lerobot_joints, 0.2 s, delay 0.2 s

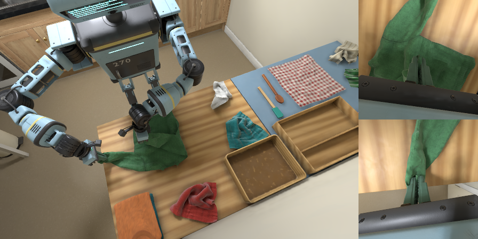R joints 102 61 -92 99 91 -66 -63, 508 -308 866, 9 26 -96, 98 14 12, 4. L joints 104 3 -89 78 81 -73 -17, 513 -99 906, 8 -26 -96, -100 1 -8, 4. Torso joints 435. Base. Camera 888 6 1704, -45 13 -88, 37 93 -5
{"right_j1.pos": 101.8, "right_j2.pos": 61.0, "right_j3.pos": -92.2, "right_j4.pos": 99.3, "right_j5.pos": 91.5, "right_j6.pos": -65.6, "right_j7.pos": -62.5, "right_grip.pos": 4, "left_j1.pos": 104.3, "left_j2.pos": 3.4, "left_j3.pos": -88.6, "left_j4.pos": 77.6, "left_j5.pos": 80.8, "left_j6.pos": -73.2, "left_j7.pos": -17.1, "left_grip.pos": 3, "t1.pos": 434.9, "forward.pos": 0.0, "left.pos": 0.0, "turn_left.pos": 0.0}

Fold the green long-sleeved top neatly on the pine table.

{"right_j1.pos": 101.8, "right_j2.pos": 61.0, "right_j3.pos": -92.2, "right_j4.pos": 99.3, "right_j5.pos": 91.5, "right_j6.pos": -65.6, "right_j7.pos": -62.5, "right_grip.pos": 6, "left_j1.pos": 103.7, "left_j2.pos": -1.1, "left_j3.pos": -88.6, "left_j4.pos": 72.5, "left_j5.pos": 80.3, "left_j6.pos": -73.0, "left_j7.pos": -17.7, "left_grip.pos": 1, "t1.pos": 434.9, "forward.pos": 0.2, "left.pos": 0.0, "turn_left.pos": 0.0}
